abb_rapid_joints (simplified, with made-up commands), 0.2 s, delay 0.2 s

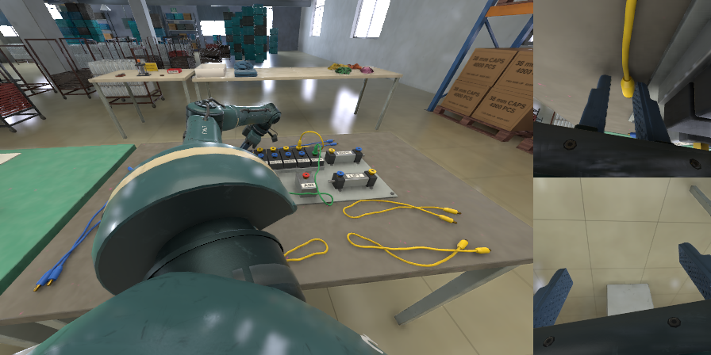R joints 115 93 -72 110 -82 112 -162, 335 -471 266, 34 0 -94, 0 100 0, 110. L joints 73 87 -87 60 67 -101 129, 213 746 19, -57 25 -79, -39 -92 -1, 24. Torso joints 261. Base. Head 68 39. Camera 62 79 420, 29 72 -63, 93 -38 0
T_ROB_R: MoveAbsJ [115.0,93.1,-71.8,109.7,-81.8,111.9,-162.0], v10, fine, tool0;
T_ROB_R: g_MoveTo 110.0;
T_ROB_L: MoveAbsJ [72.8,87.4,-87.2,59.7,66.8,-101.5,129.1], v10, fine, tool0;
T_ROB_L: g_MoveTo 24.1;
Set_torso [260.6];
Set_base [0.0,0.0,0.0];
Set_head [67.8,39.1];

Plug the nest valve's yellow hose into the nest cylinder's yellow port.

T_ROB_L: MoveAbsJ [72.3,87.4,-87.4,59.9,67.3,-100.8,129.6], v10, fine, tool0;
Set_head [67.6,39.1];
